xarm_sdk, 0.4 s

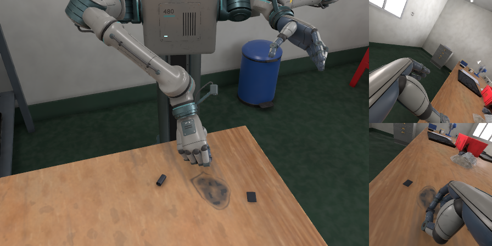R 654 45 36, 5 35 -94, 100 -6 3, 0, tips 18 35 103, 19 57 104, 7 33 76, -8 29 70, -17 31 62. L 582 252 301, 87 -38 -33, -41 -91 -4, 93, tips 15 10 122, 21 -103 119, 4 -105 123, -13 -106 119, -28 -102 98. Camera 1349 -61 746, -77 5 -64, 6 100 0
right.set_servo_cartesian([654.1, 45.1, 35.6, 178.0, -20.7, 87.4])
right.set_gripper_position(0)
right.move_thumb(18.1, 35.4, 103.5)
right.move_index(19.1, 57.0, 103.8)
right.move_middle(6.9, 33.0, 76.3)
right.move_ring(-7.9, 29.5, 69.7)
right.move_little(-17.1, 30.7, 62.1)
left.set_servo_cartesian([582.0, 252.4, 301.3, -173.0, -70.8, -31.1])
left.set_gripper_position(850)
left.move_thumb(15.0, 9.7, 122.0)
left.move_index(21.3, -103.4, 119.1)
left.move_middle(4.0, -104.9, 122.9)
left.move_ring(-12.6, -105.6, 119.4)
left.move_little(-28.3, -101.5, 98.4)

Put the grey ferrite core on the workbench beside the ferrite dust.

right.set_servo_cartesian([603.7, 98.6, 13.9, 178.8, -20.6, 102.1])
right.set_gripper_position(2)
right.move_thumb(18.0, 36.5, 102.3)
right.move_index(19.7, 53.9, 102.2)
right.move_middle(6.9, 33.1, 77.5)
right.move_ring(-8.1, 29.5, 68.2)
right.move_little(-16.5, 30.8, 62.7)
left.set_servo_cartesian([582.1, 252.2, 301.2, -172.9, -70.8, -31.2])
